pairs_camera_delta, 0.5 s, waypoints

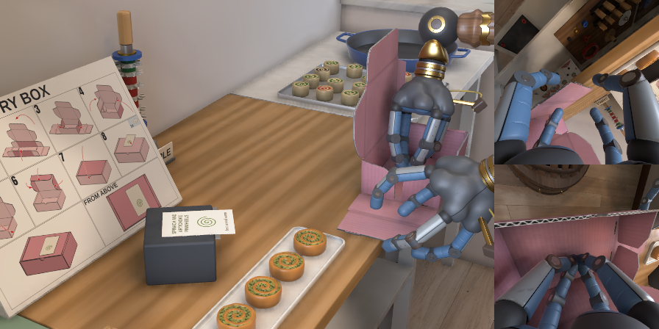R 329 3 1425, -20 98 7, -93 -16 -31, 0, tips 0 -7 179, 9 3 180, 0 12 180, -9 2 179. L 262 106 1205, -65 47 60, -40 46 -79, 90, tips 0 54 179, 55 0 179, 0 -55 179, -55 0 179. Base. Camera 647, -1 -90 -43

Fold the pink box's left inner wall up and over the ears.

R: position x=+0 y=+9 z=+4 rotation rx=+0.0 ry=+0.1 rz=-0.1 thumb thumb_x=+0 thumb_y=+24 thumb_z=-16 index index_x=-37 index_y=-3 index_z=-27 middle middle_x=+0 middle_y=-36 middle_z=-27 ring ring_x=+35 ring_y=-2 ring_z=-26 | L: position x=-11 y=-53 z=-17 rotation rx=+6.7 ry=+0.8 rz=-2.7 grip=-1 thumb thumb_x=+0 thumb_y=+0 thumb_z=+0 index index_x=+0 index_y=+0 index_z=+0 middle middle_x=+0 middle_y=+0 middle_z=+0 ring ring_x=+0 ring_y=+0 ring_z=+0 | base forward=+0 left=+0 turn_left=+0.0
